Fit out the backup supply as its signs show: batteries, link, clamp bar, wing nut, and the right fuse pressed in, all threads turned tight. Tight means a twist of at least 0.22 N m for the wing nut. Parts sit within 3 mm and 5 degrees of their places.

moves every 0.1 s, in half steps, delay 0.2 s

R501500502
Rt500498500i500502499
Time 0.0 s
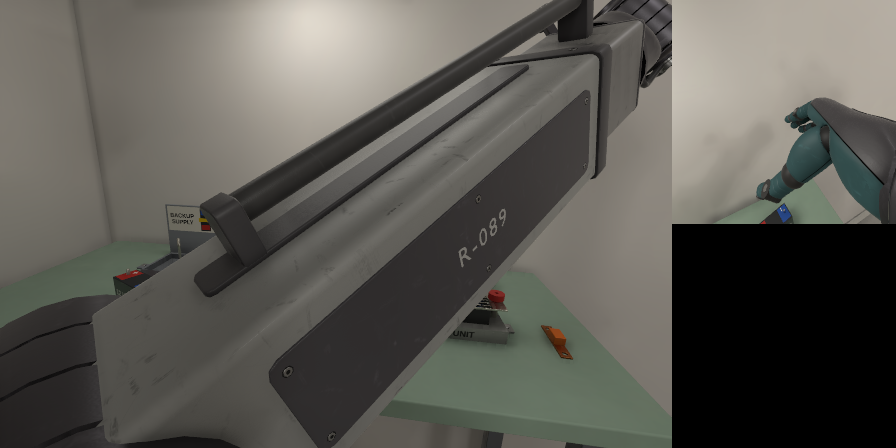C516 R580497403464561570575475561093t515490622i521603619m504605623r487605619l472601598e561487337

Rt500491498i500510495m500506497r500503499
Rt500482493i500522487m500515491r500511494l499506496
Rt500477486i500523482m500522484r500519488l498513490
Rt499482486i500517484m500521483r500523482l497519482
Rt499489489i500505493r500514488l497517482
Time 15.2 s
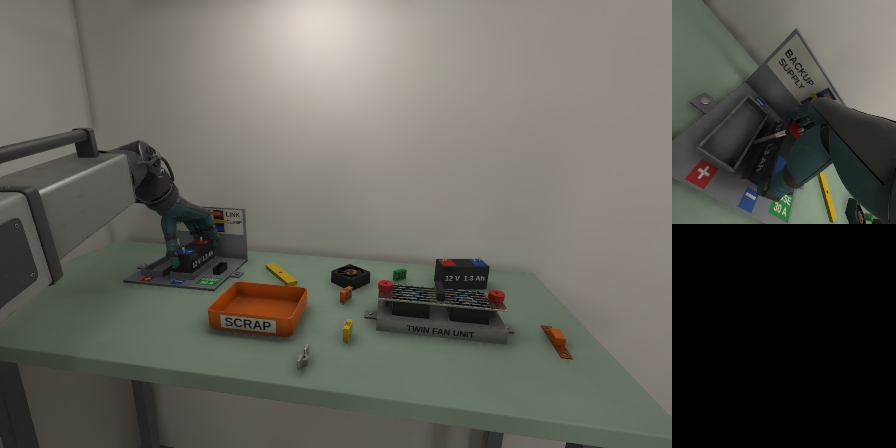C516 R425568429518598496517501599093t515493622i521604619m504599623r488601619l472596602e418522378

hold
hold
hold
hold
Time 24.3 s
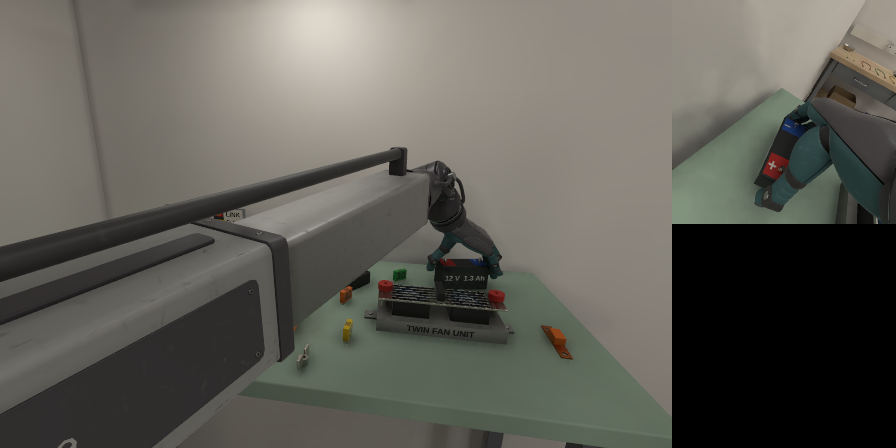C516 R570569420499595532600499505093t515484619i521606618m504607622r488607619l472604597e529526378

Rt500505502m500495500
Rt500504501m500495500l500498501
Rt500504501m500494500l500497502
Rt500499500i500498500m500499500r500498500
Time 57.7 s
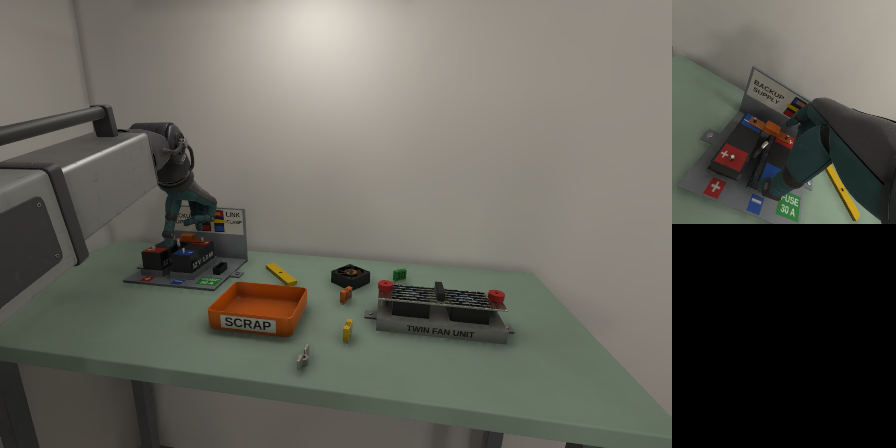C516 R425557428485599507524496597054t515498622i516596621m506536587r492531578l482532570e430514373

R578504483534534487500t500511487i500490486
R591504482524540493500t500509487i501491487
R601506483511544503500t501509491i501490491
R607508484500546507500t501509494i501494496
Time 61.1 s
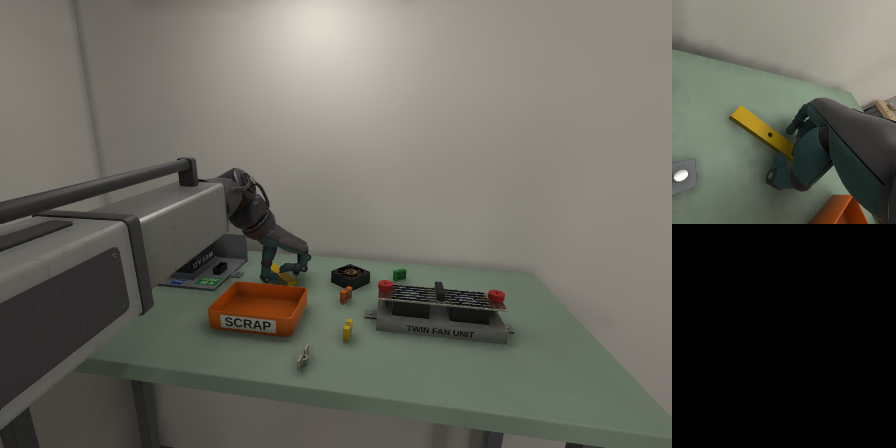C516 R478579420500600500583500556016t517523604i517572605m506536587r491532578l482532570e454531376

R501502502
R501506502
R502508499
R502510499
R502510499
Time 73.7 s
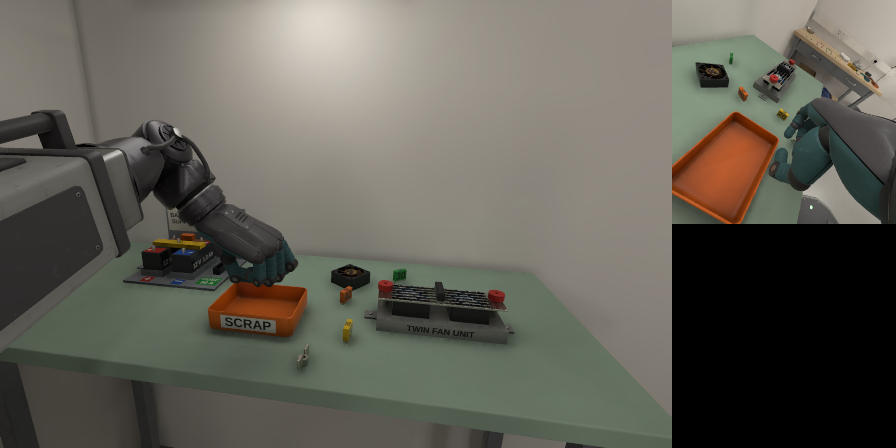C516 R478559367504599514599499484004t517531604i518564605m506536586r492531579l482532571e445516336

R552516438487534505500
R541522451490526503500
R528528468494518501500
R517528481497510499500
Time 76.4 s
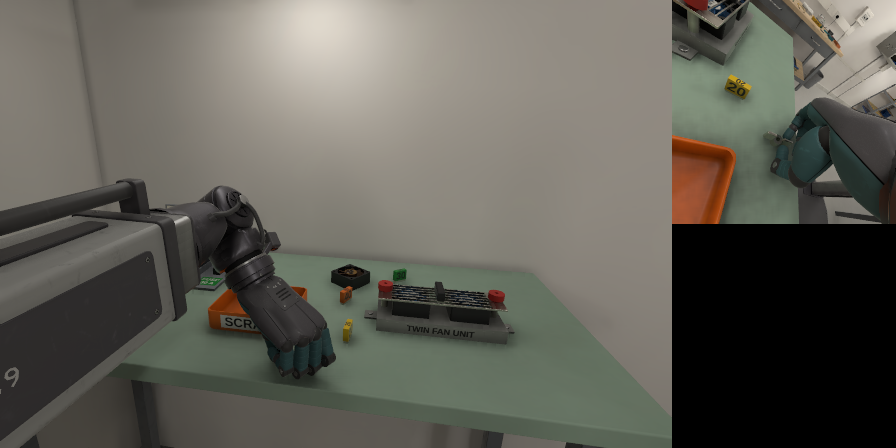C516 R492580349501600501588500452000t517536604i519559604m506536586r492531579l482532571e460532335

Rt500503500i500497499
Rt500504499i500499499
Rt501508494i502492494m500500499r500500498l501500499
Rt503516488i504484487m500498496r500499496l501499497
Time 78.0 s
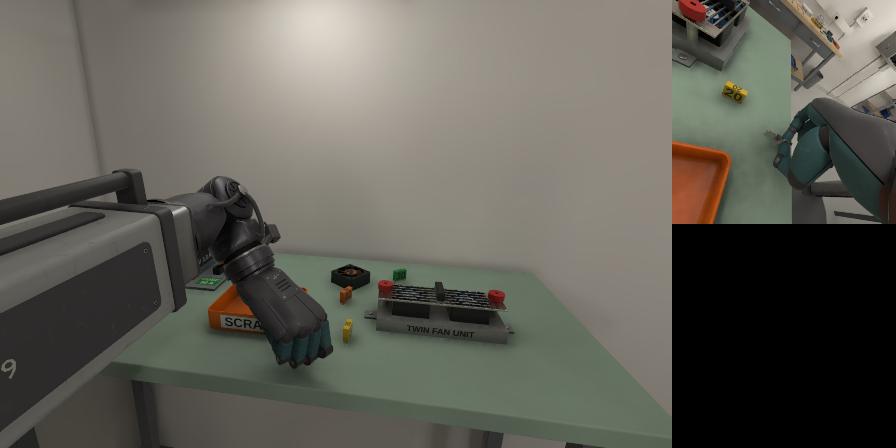C516 R492576349501600501588500452000t518540603i520553602m507532574r492528568l483530559e460528335

R456464548506490499500
R442472564513486495500m500501498r500500497l501500499
R433476569521484492500
R432478570527482491500
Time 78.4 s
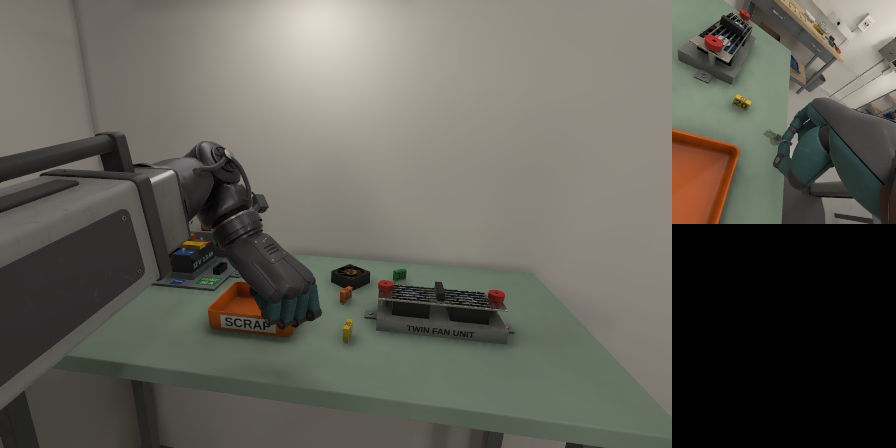C516 R487566355501600503590501456000t518540603i520553602m507532571r492528566l483531558e455520338

R430482571526478492500
R428484574522476494500
R429484576516476495500
R431486577508476498500
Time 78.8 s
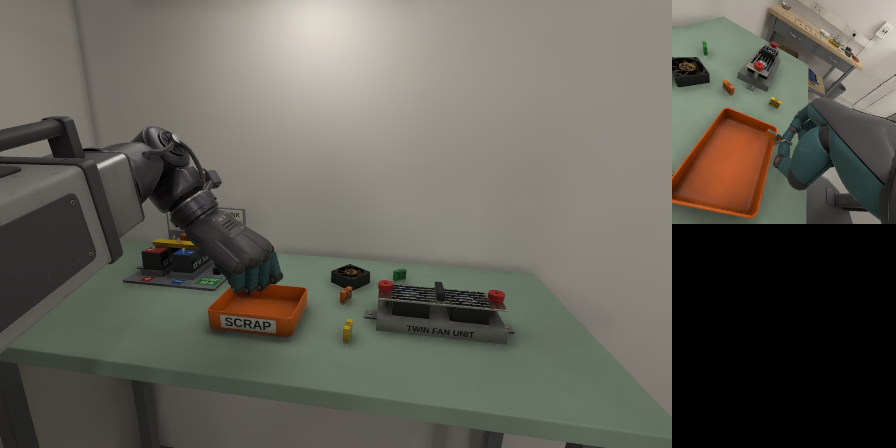C516 R472561371506598520595501469000t518540603i520553602m507533570r492528564l483531556e441518341

R431488577504476500500
R430488578504474500500
R430488578500474500500
R431488580493476500500
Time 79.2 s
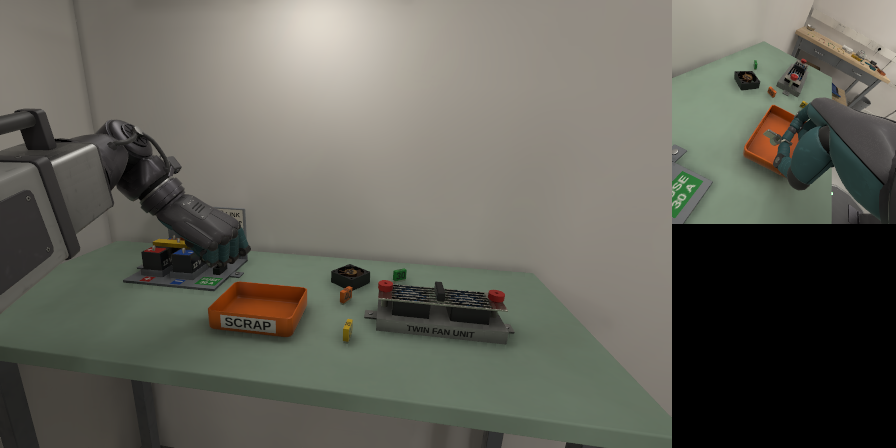C516 R456557388504596528599500486000t518540603i520553602m507533570r492528564l483531556e428516349

R430488582483476503500
R433490583473476506500
R434492582472480507500
R439494575476482507500
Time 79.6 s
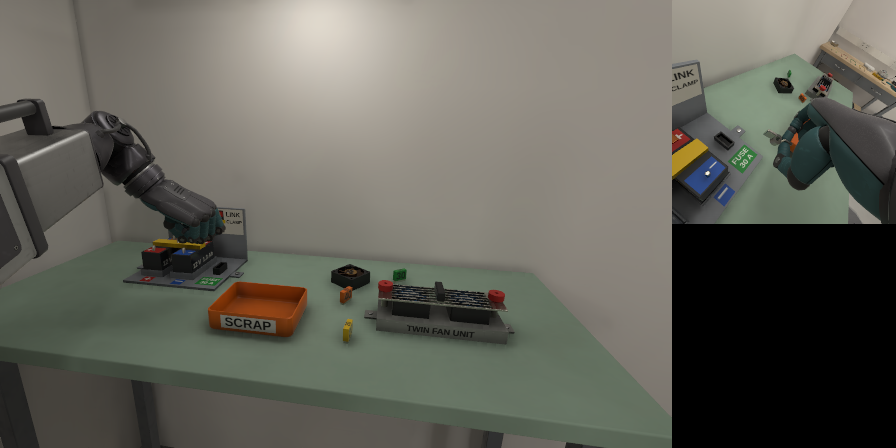C516 R440554404500597522600499505000t518540603i520553602m507533570r492528564l483531556e416512364

R445500564484484505500
R453504555490490503500
R466514541495492503500
R479526524
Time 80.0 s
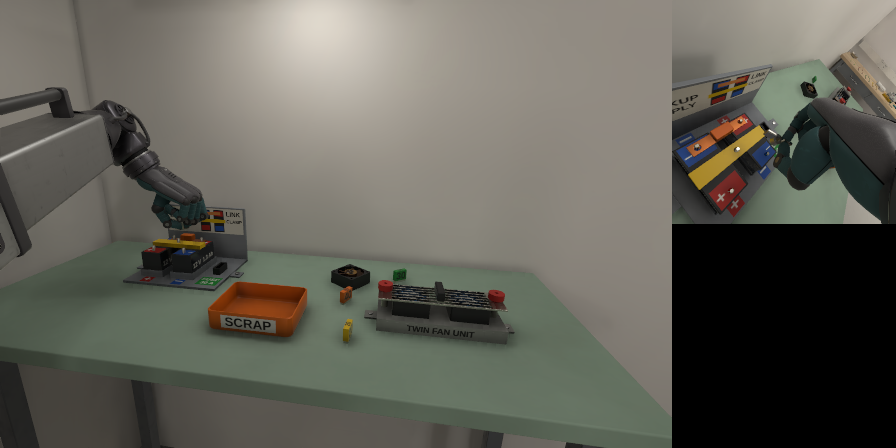C516 R426553420494600504598505518000t518540603i520553602m507533570r492528564l483531556e407508385

R492528509501498502500
R499522503
R503514501
hold
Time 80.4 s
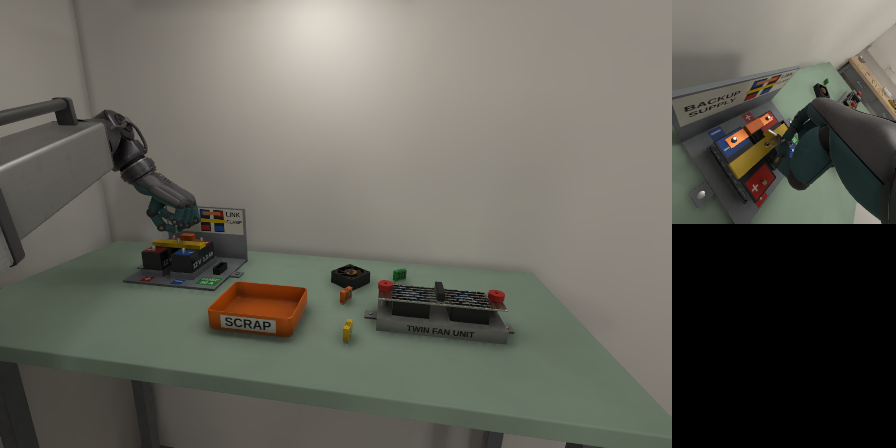C516 R420558426493600501597507521000t518540603i520553602m507533570r492528564l483531556e403511392

hold
hold
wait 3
R502500499503500501500
R502504499
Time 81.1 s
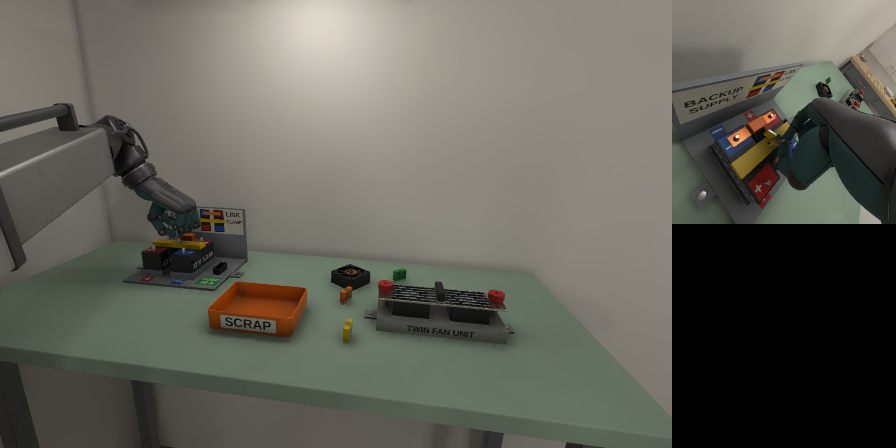C516 R420560426493600501597507522000t518540603i520553602m507533570r492528564l483531556e403513392

R502508499
R503508501
R503508501
R503510501
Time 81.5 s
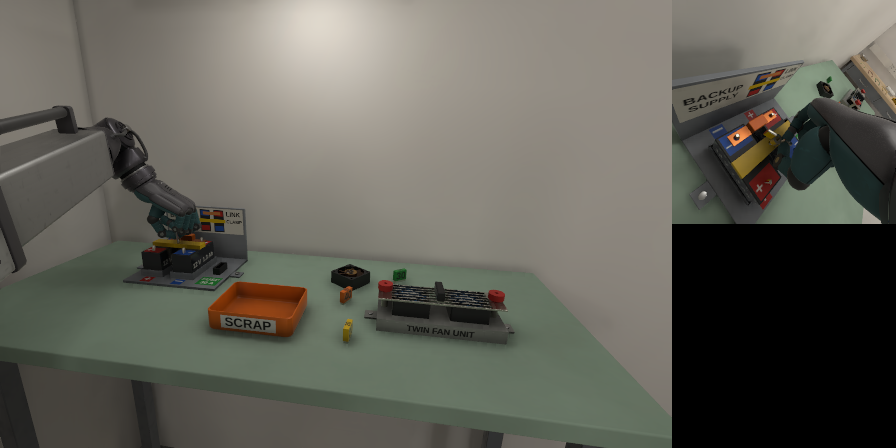C516 R420561426492600502597507522000t518540603i520553602m507533570r492528564l483531556e403514391

R502510499
R503500501
hold
hold
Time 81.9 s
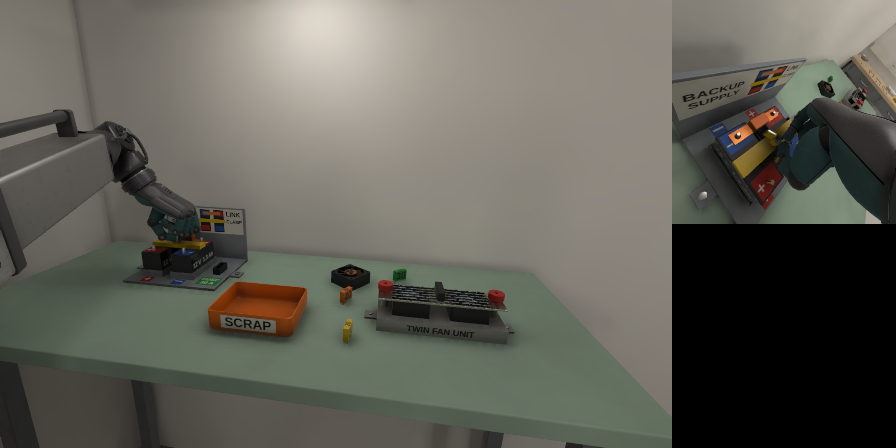C516 R420562426492600502597507522000t517540604i520553602m507533570r492528564l483531556e403515391

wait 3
Rt503521484i504482484
Rt501510494i502491494r500500499
Rt500499500i500501500r499500500
Rr499500500
Rt500499500r500500499
Rt500499500i500501500r501500500
Rt500498500i500502501
Rt500494500i499506502m500500503r500500502l500500502
Rt500490500i498511502m500501508r499500503l499500505
Rt500491501i498509501m500502509r499502507l499501510
Rt500497500i499505501m500501507r499501506l499501507
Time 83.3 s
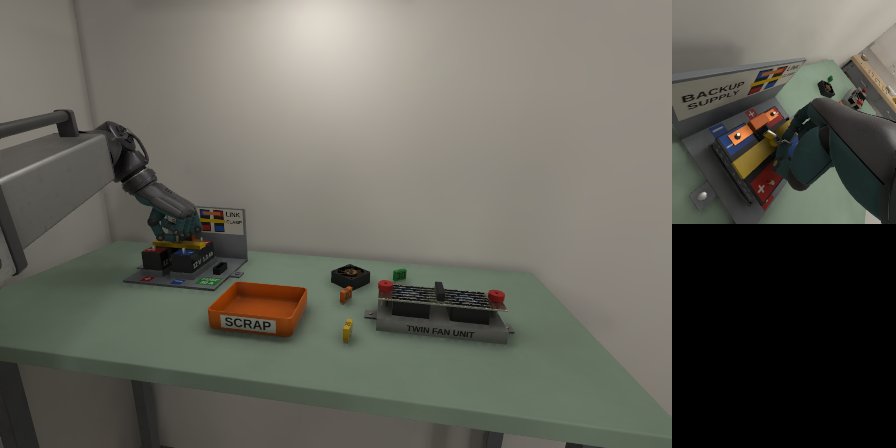C516 R420562426493600502597507522000t517534604i519558604m507533571r493528566l483530557e403515391

Rt500501500i500501500m499500507
Rt500503499m499501506r499501503l500501502
Rr500501503l500501502
Rt500501500m500501503r500501503l500501502
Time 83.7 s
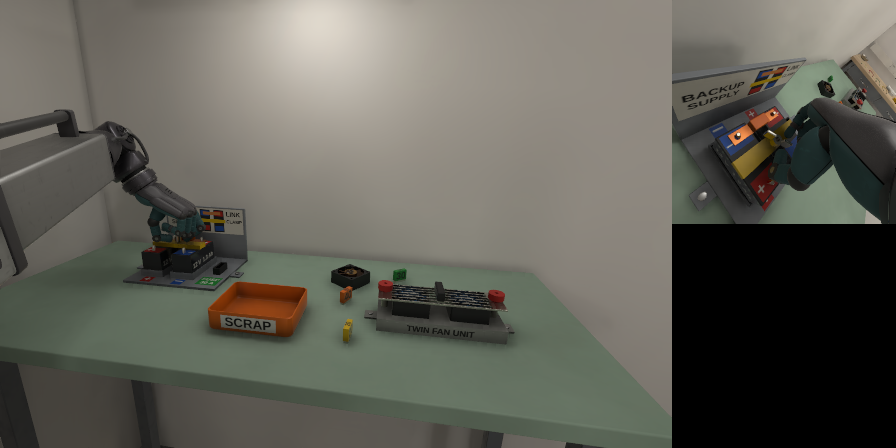C516 R420562426492600502597507522005t517529604i518565605m507533581r492529572l482531565e403515391

R502498499m500501503r500501503l500501502
Rm500501502r500501503l500500505
hold
Rm500501501
R503494501m500501501
R503486501
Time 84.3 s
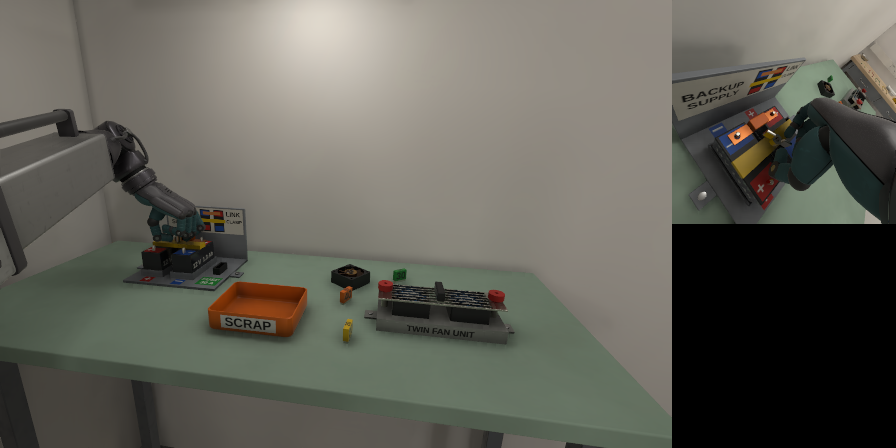C516 R420562426492600502597507522004t517531604i518565605m506535586r492531578l482532570e403515391

R503480501
R503478501
R503482501
R501488502
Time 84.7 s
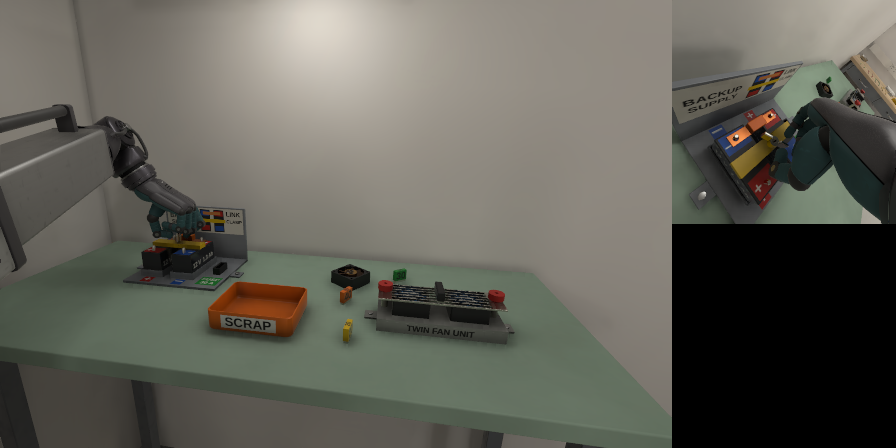C516 R420560426492600502597507522005t517531604i518565605m506536587r492531578l482532571e403513391

R500494500
hold
R503498501
hold
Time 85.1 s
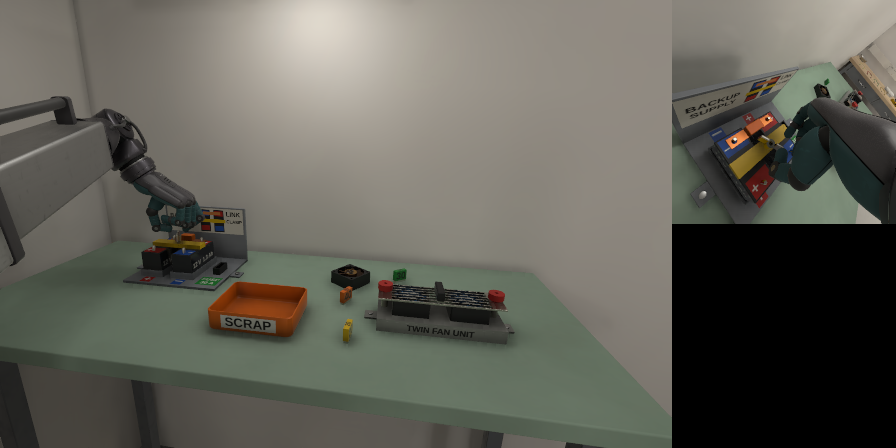C516 R420557426492600502597507522005t517531604i518565605m506536587r492531578l482532571e403510391

hold
Rt500499502i499502503
Rt501491509i498512511
Rt502477516i497526515
Rt499467515i498530511
Rt500469509i500525504
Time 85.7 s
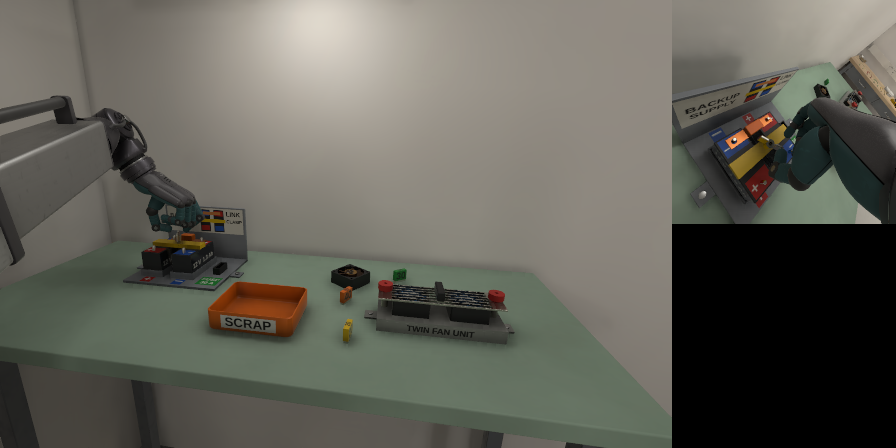C516 R420557426492600502597507522008t517529607i517568609m506536587r492531578l482532571e403510391

Rt498480503i500515499
Rt499490500
Rt498496500i500503499
R502500499500498500500t498500500i501500500
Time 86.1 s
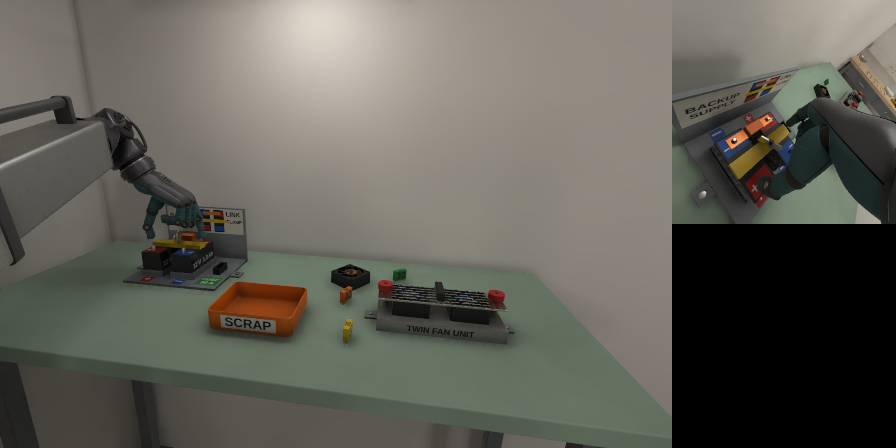C516 R420557426492600502597507522059t518494622i516600620m506536587r492531578l482532571e403510391

R502498499500494500500t498505500i500497501
R503496501500486500500t499509500i500493502
R503494501502476499500t499511500i499491503
R503492501503466498500t500511500i499491502
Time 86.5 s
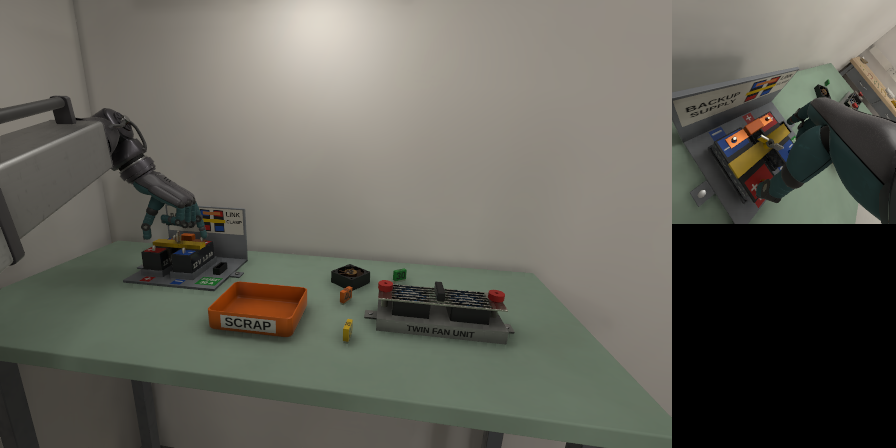C516 R420557426493600502597507524062t515492622i516602619m506536587r492531578l482532571e403510390

R502492499503458498500t500511500i499492502
R502492499503450498500t500511500i500491502
R500492500503446498500t500509500i500491501
R501492502503444498500t500506500i500490501
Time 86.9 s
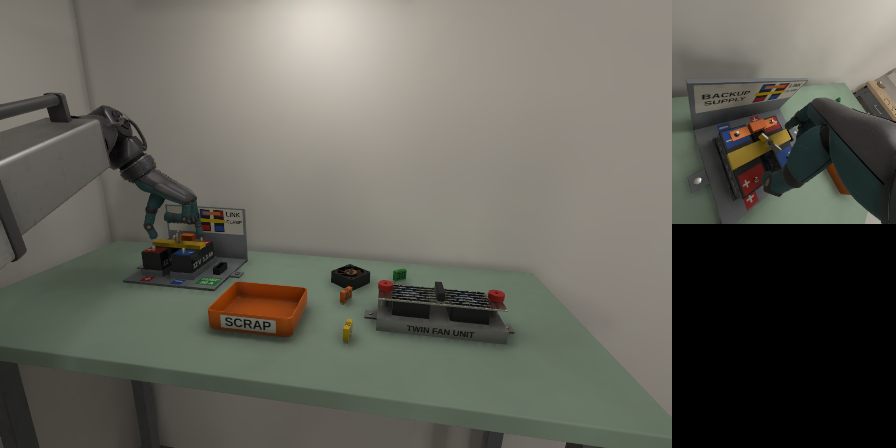C516 R420555426494600502588505546044t515505622i515592622m506536587r492531578l482532571e406509385

R503492501503444498500t500505500i500490501
R504492500503444498500t500504500
R502492499502444499500t500504500i500498500
R503492501502444499500t500504500i500502500
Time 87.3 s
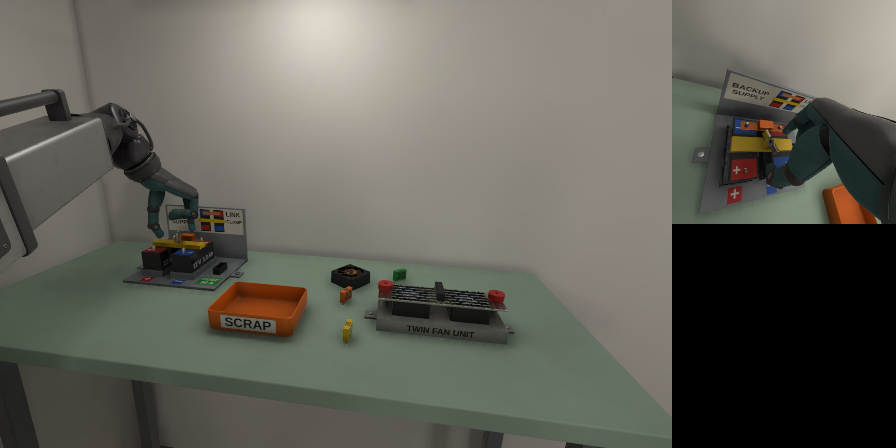C516 R420554426495600501562502579029t515514622i515580623m506536587r492531578l482532571e413509377

R501492502503444498500t500500499i500501500
R503492501503444498500t500500499i500502500
R503494501502444499500t500501500
R503494501500446500500
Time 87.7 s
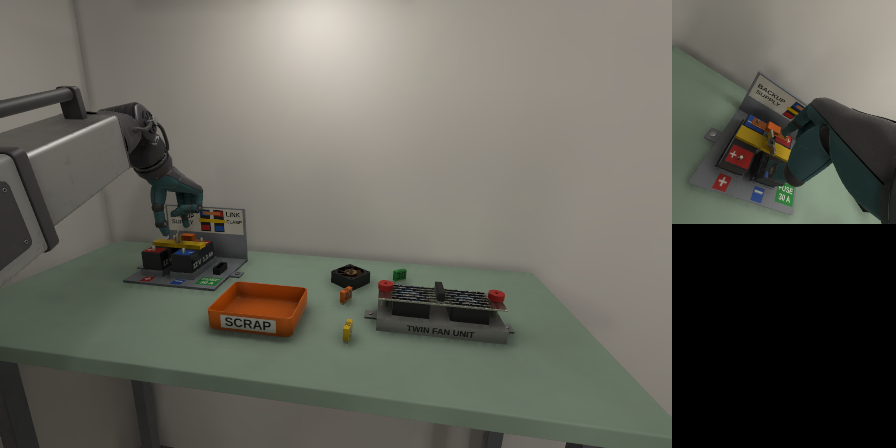C516 R420552426497600501524500597024t515519622i515578623m506536587r492531578l482532571e421508373

R501492502500444500500
R503492501502442499500
R501496502502444499500i500504500
R502500503499446498500t501514497i501490500m500499498r500500498l501500498
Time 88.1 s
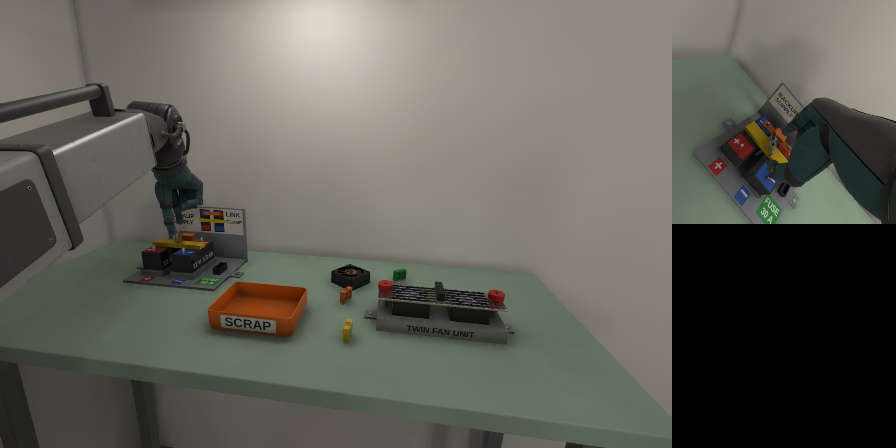C516 R420550426498600501482499598024t515519622i515579623m506536587r492531578l482532571e431507375

R502504503499452498500t500501500i500503500m500500499r499500500l500501500
R503506501500458500500t500498500i499500500m500501500
R502506499500464500500i499502500m500501501
R503504501500472500500i500501500m500500501
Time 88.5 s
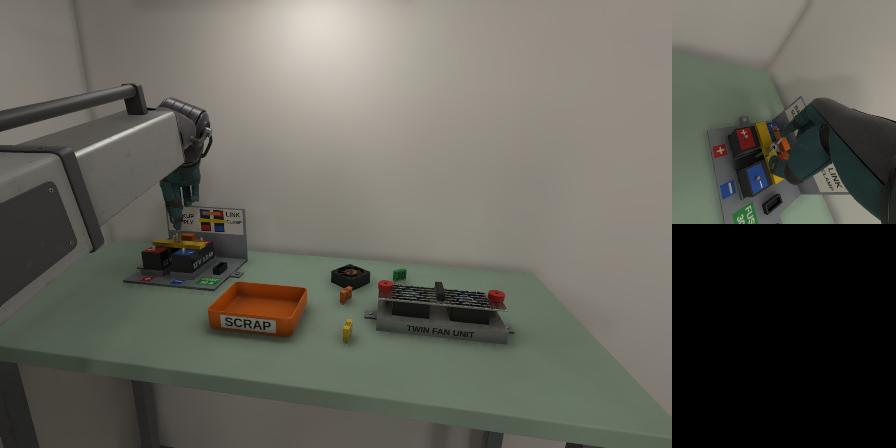C516 R420550427499600501444499583014t515527621i516575623m506536586r492531578l482532570e438506381

R503504501499480498500
R503504501497486499500
R501508502
R503514501
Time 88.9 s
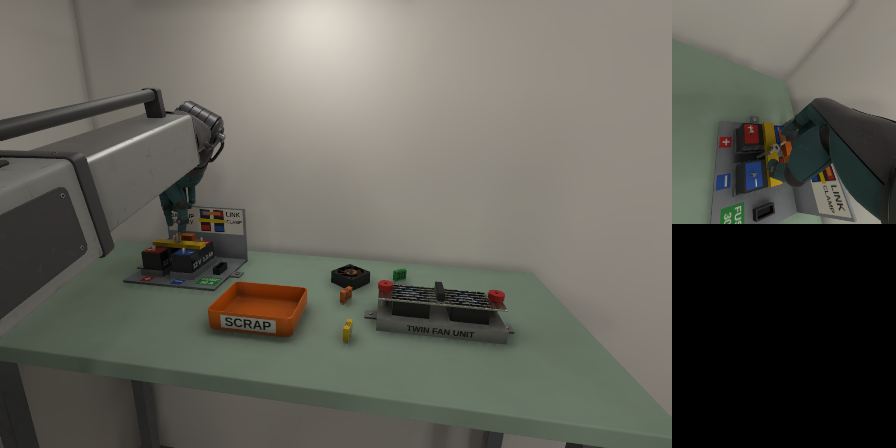C516 R420551426500600501427500569023t515520622i515579623m506536587r491531579l481533570e442507385

R502518499i500503500
R502518499t502518496i501486500m500499498r501500497l501499499
R503516501t504534487i503467494m500498496r501499496l502499496
R503512501t500497500i500506499m500500499r500500499l501500500
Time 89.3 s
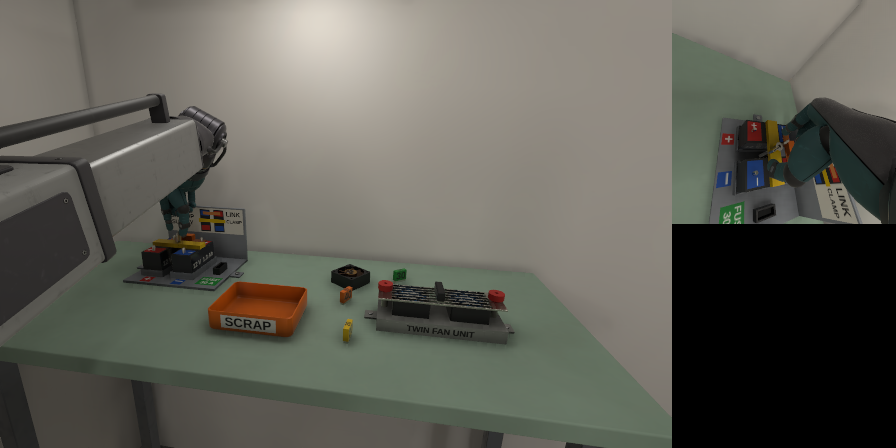C516 R420554427500600500425500567023t515520622i515580623m506536587r491531579l481533570e442509386

R503508501i499514500m500501501r500500501l500501502
Rt498484505i498510501l500501502
Rt499491502i499501500l500500502
Rt500497501i500497500m500500501
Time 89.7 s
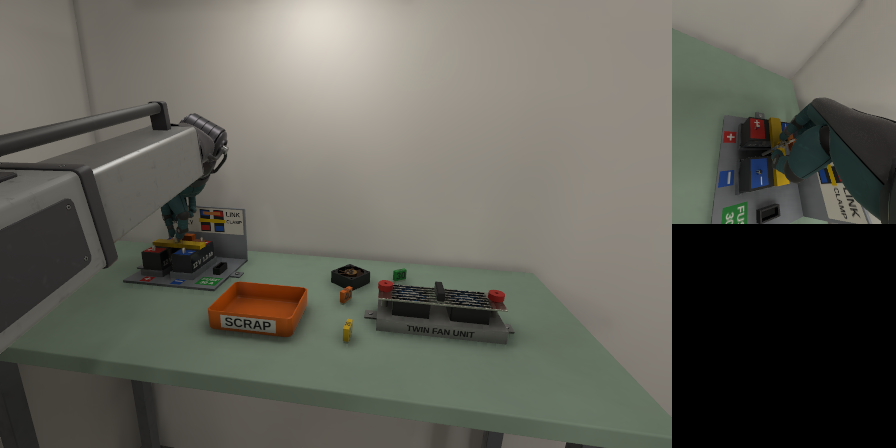C516 R420557427500600500425500567012t516528620i516575623m506536585r491531577l482532569e442512386

Ri500499500
R508500507
R521500516
R530500515
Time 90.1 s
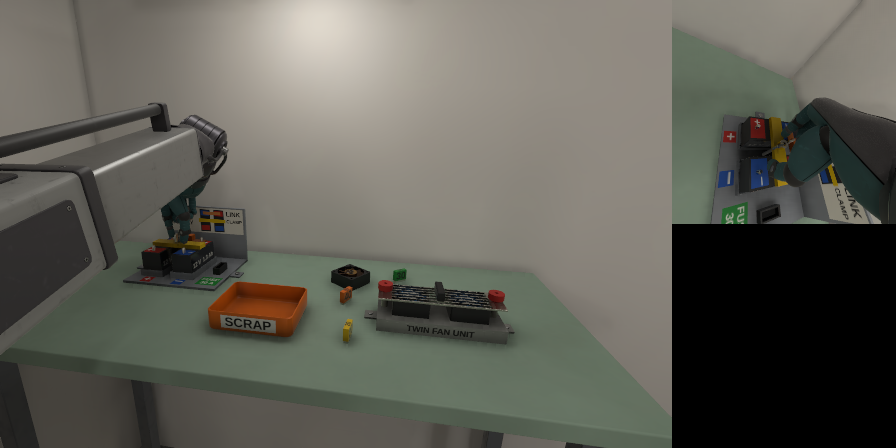C516 R420557427500600500425500567021t515520622i515575623m506536587r492531578l482532571e442512386

R535500508
R535500493
R530500480
R518500471i500496500
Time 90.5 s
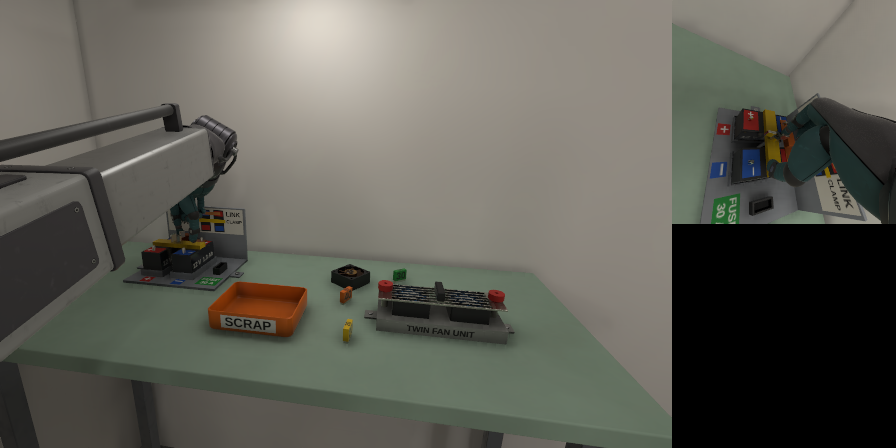C516 R424557429500600500425500566022t515520622i515577623m506536587r492531578l482532571e446512389

R504500467i500495500
R491498468i501494500
R479498475i501493500
R471500489
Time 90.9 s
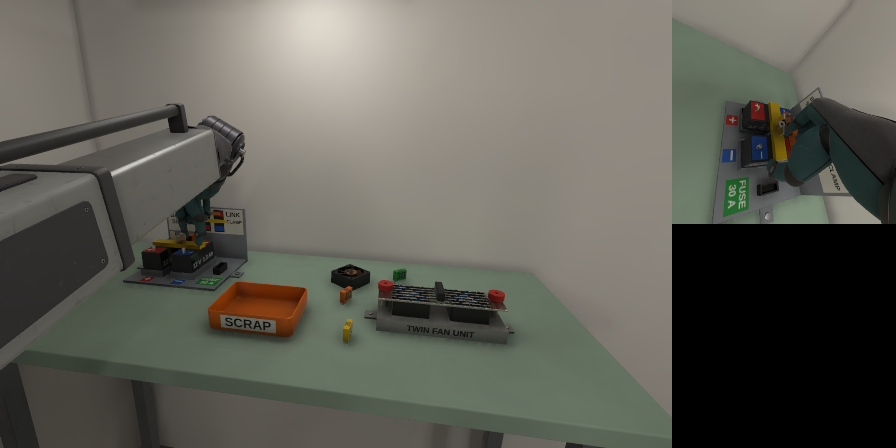C516 R428557424500600500426500567023t515520622i514579623m506536587r492531578l482532571e449512384

R467500503
R473500518
R482500529i501503500
R496500533i500506500
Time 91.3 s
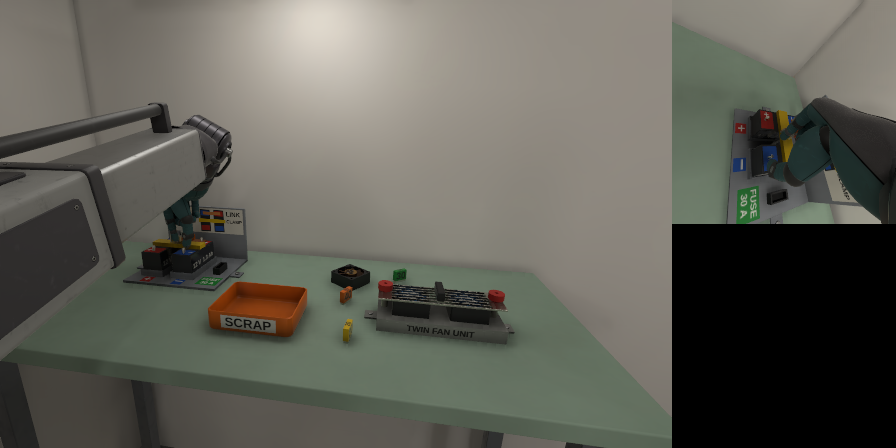C516 R422557421500600500426500567018t515520622i515569623m506536587r492531578l482532571e444512381

R510500533i499510500
R526500529503500501500i498514501
R537504520i497512500
R539502503i497507500
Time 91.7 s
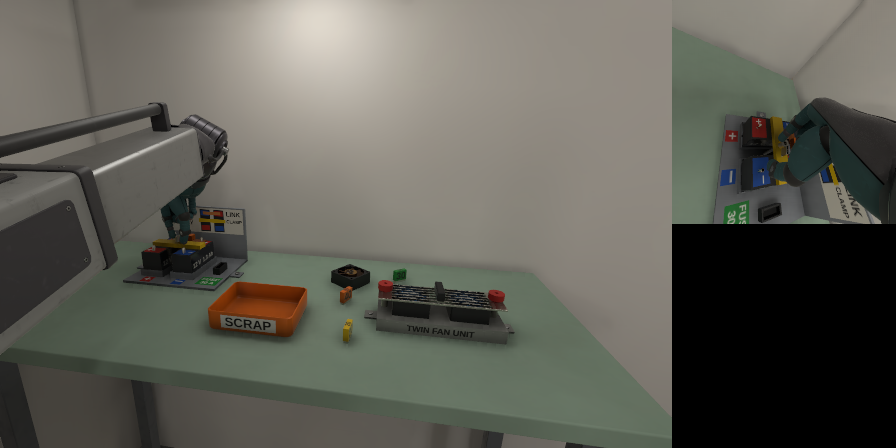C516 R420557427500600500425500566017t515520622i517567622m506536587r492531578l482532571e443512387

R534500487
R523500475i499498500
R512500470i500494500
R498500469i501491500
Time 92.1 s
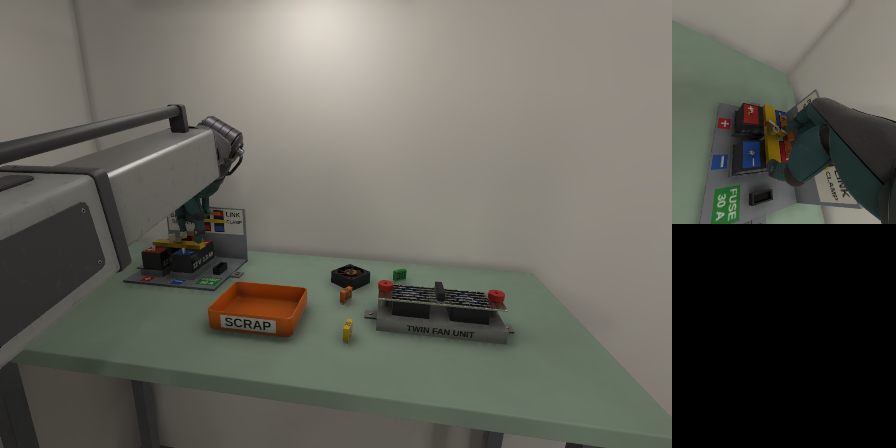C516 R427557428500600501425499566025t515520622i514584623m506536587r492531578l482532571e449512387

R484500472i501490500
R473500481i502490500
R466500494i501493500
R468498509
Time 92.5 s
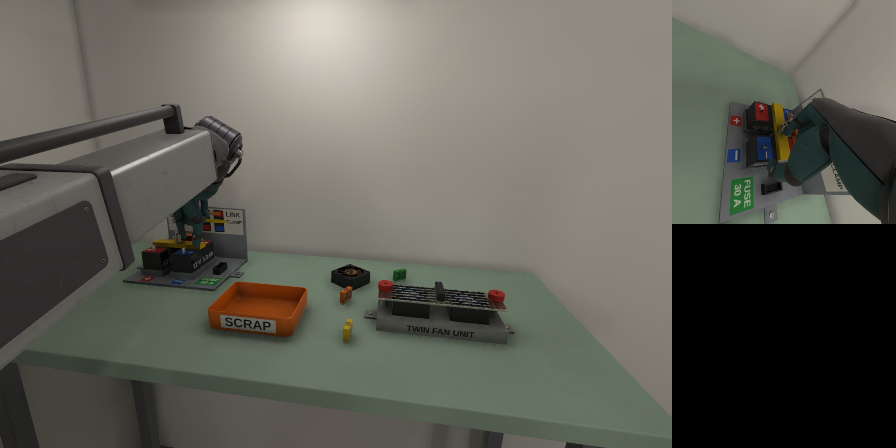C516 R427558422500600501426499567023t515520622i514579622m506536587r492531578l482532571e448512381

R475498521i501501501
R488500530i501504501
R501500534i500507501
R516500532i499512501
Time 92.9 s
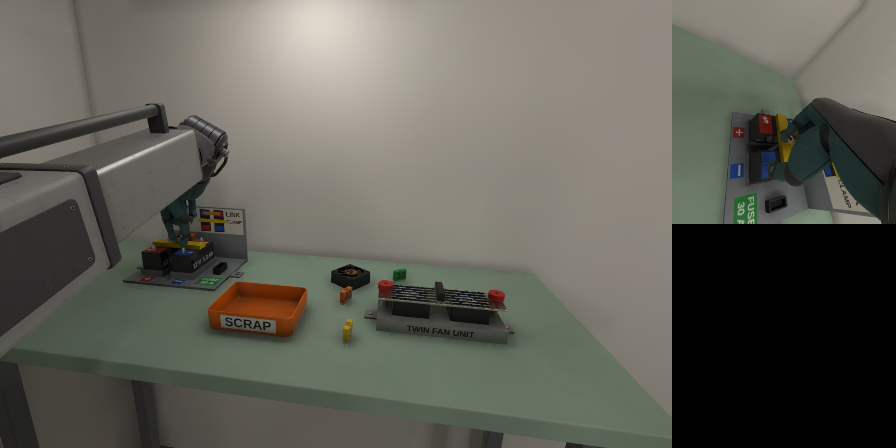C516 R421557423500600501425500567017t515520622i515567622m506536587r492531578l482532571e443512383

R529502527i498515501
R537504516i497516501
R541506504i495517500
R538506494i493515499
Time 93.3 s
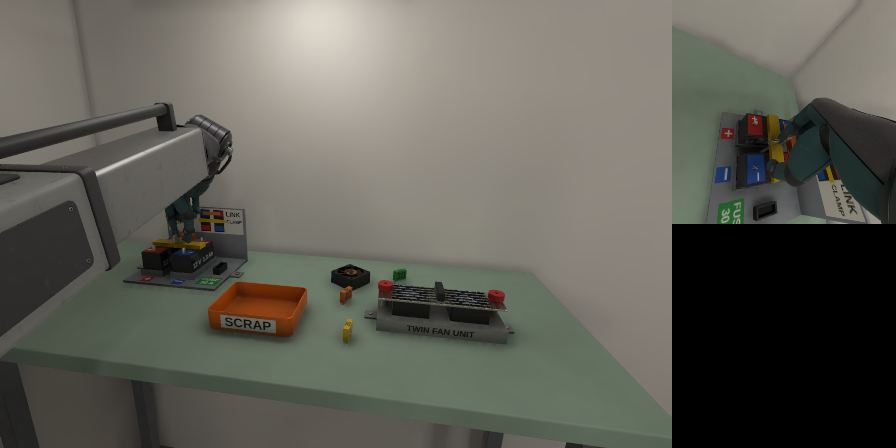C516 R422557428499600500425499566016t515520622i519566623m506536587r492531578l482532571e445512388

R531506486i491510499
R517506481i491503499
R501504478i491496499
R487504482i493490500
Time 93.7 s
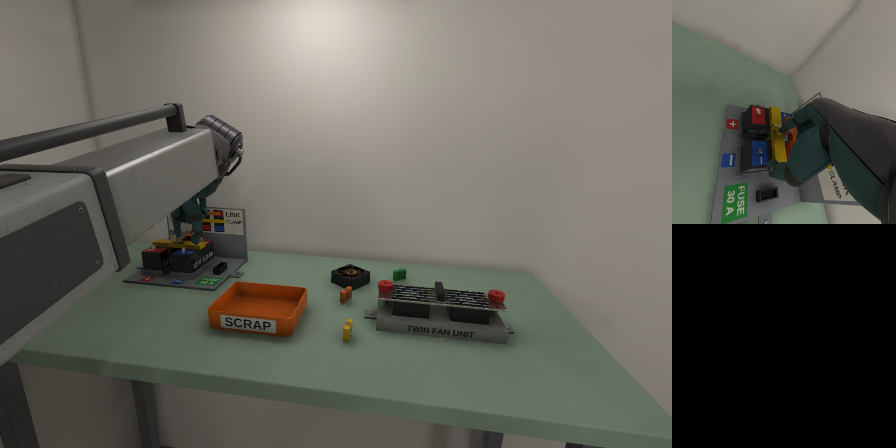C516 R427557425499600501424499565027t515520622i520586623m506536587r492531578l482532571e449512385

R478502490i497485500
R472502500i500482501
R468502509i500481500
R476504519i501482500
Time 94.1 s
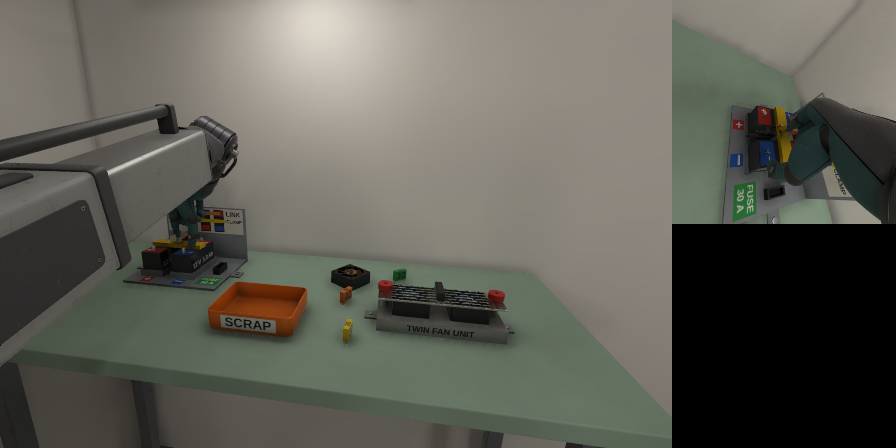C516 R425557422499600501426499567028t515520622i512589622m506536587r492531578l482532571e447512381

R494502529i500488499
R511500531
R524500525i499498499
R533502513i499499500
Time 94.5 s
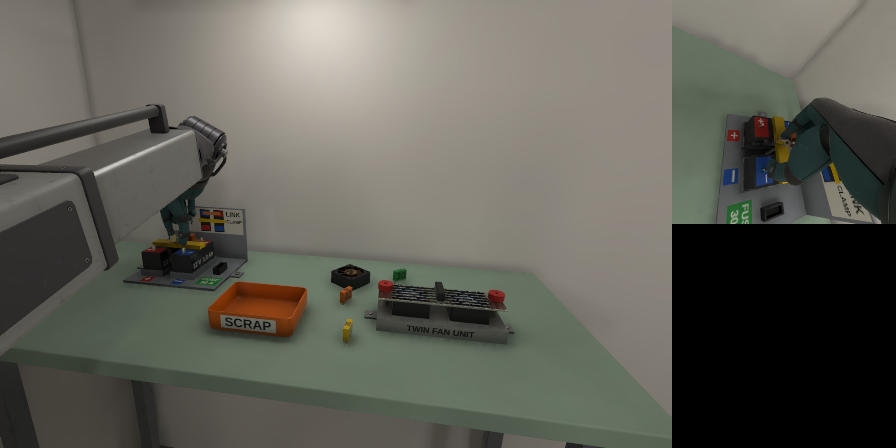C516 R420558426500600501425499566018t515520622i515570622m506536587r492531578l482532571e442513385

R535502501i499499500
R534500487i499499500
R528500477
R512500470
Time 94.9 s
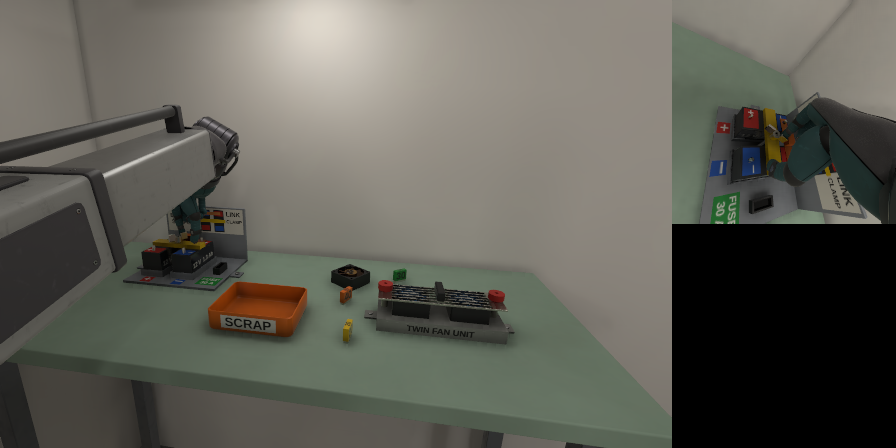C516 R425558429500600501425499566020t515520622i514573623m506536587r492531578l482532571e447512388

R497500467i500497500
R484500472i500498500
R476500482
R470500496
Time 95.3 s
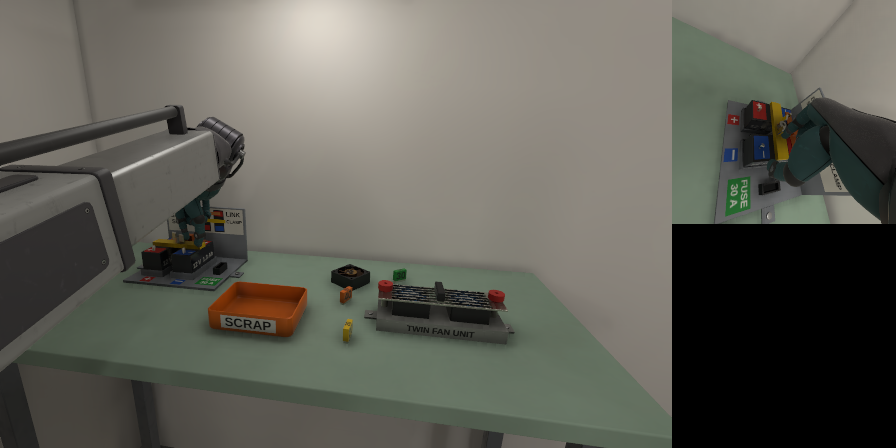C516 R428558423500600501425499567020t515520622i514573623m506536587r492531578l482532571e449513383

R470500508i500501500
R477500520i500503500
R488500530i500506501
R501500534i500508501
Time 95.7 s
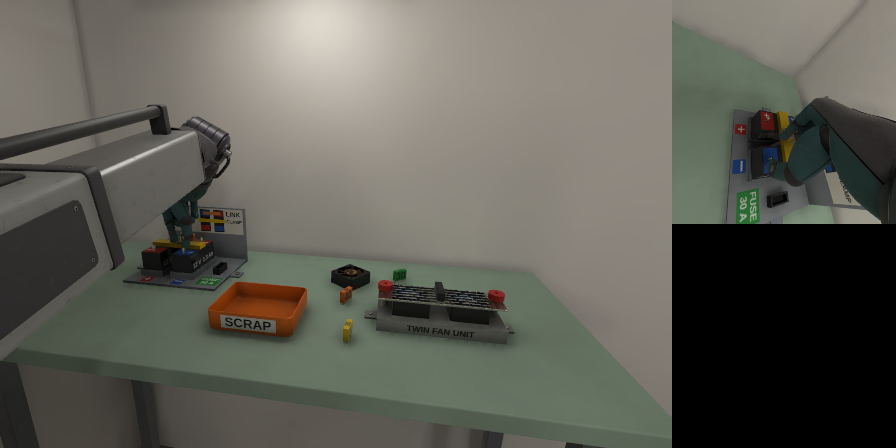C516 R422558422500600501425500567018t515520622i515569622m506536587r492531578l482532571e444513381

R515500533i499512501
R518502527i498512500
R512502514i497508499
hold
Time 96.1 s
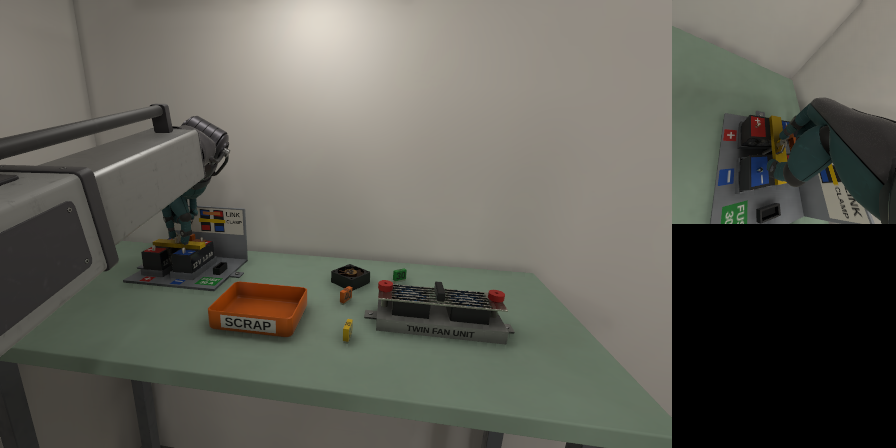C516 R421558427500600500425500566020t515520622i516573623m506536587r492531578l482532571e443513387

Ri498501499
Ri499498499
Ri500496499
Ri500495500
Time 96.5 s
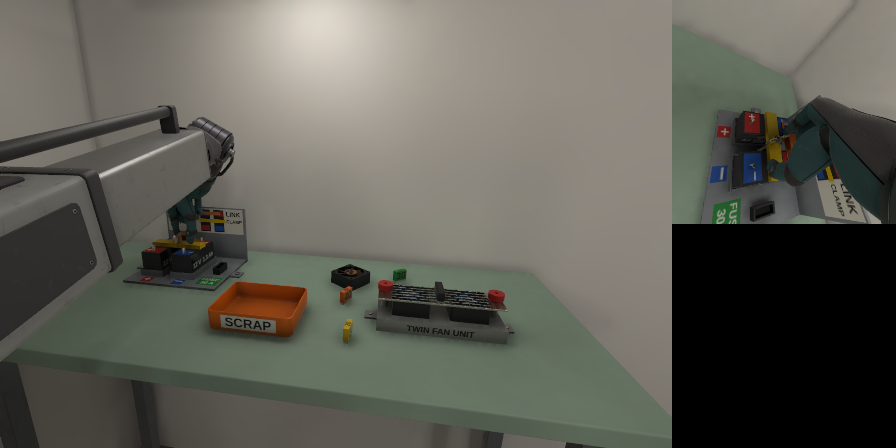C516 R422558429500600501425499566024t515520622i514581623m506536587r492531578l482532571e444513389

R495498499500494500500i500494500
R489498497500486500500i501497501
R488498500500488500500t500504500
R492500502t500508500
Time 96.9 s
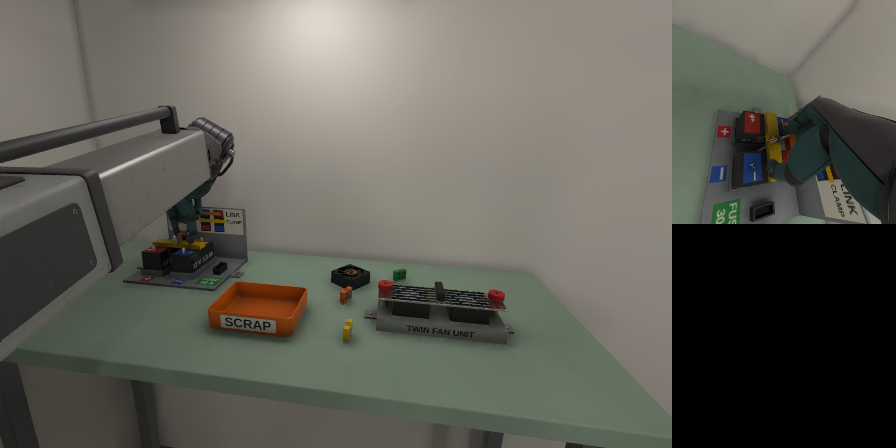C516 R421558429500600501424500565023t515520622i514579622m506536587r492531578l482532571e444513389

R496500505t500507500i500501500
R496500505t500505498i501489499m500500499r500500498l501500499
R498502504t500500499i500504500m499500500r499500500l501501500
R501504502t500502500i500502500m499500500
